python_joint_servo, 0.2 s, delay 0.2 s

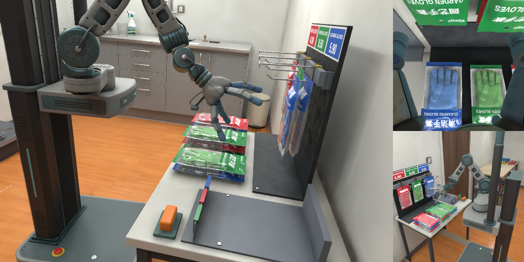R joints 78 -100 30 126 25 -24 -17, 602 -94 197, 80 -8 -59, 48 66 57, 160, tips 0 -112 145, 111 0 145, 0 112 145, -112 0 145. Torso joints 575. Base. Camera 525 -979 489, -8 92 -38, 99 11 7
arm.servo_j([1.354, -1.748, 0.515, 2.202, 0.434, -0.419, -0.292])
arm.gripper.move(0.160)
arm.move_thumb(0.000, -0.112, 0.145)
arm.move_index(0.111, 0.000, 0.145)
arm.move_middle(0.000, 0.112, 0.145)
arm.move_ring(-0.112, 0.000, 0.145)
torso.move(0.575)
base.move(0.000, 0.000, 0.000)

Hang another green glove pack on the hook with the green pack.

arm.servo_j([1.228, -1.703, 0.391, 2.168, 0.323, 0.040, -0.314])
